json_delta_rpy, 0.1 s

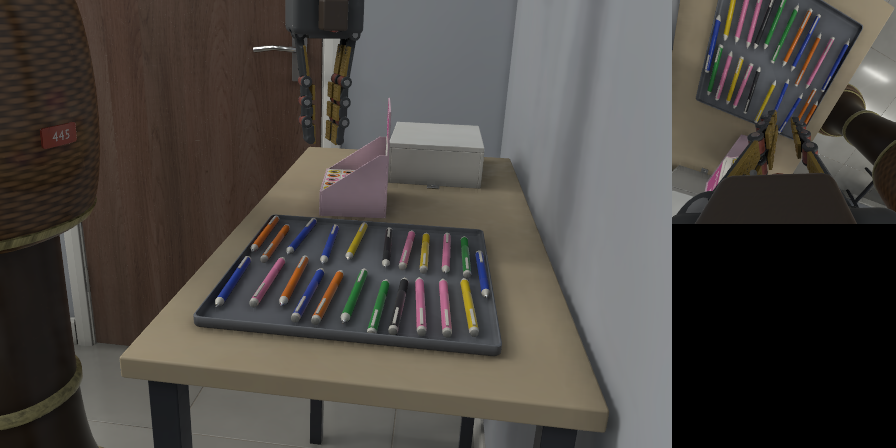R 546 124 177, 0 0 -100, -75 -66 1, 22. Base. Camera 893 -656 347, -36 87 -34, 92 39 2

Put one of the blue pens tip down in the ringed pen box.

{"arm": {"position": {"x": 1.7, "y": 3.6, "z": -11.4}, "rotation": {"roll": 0.0, "pitch": 0.0, "yaw": -3.5}, "grip": 0.16}}
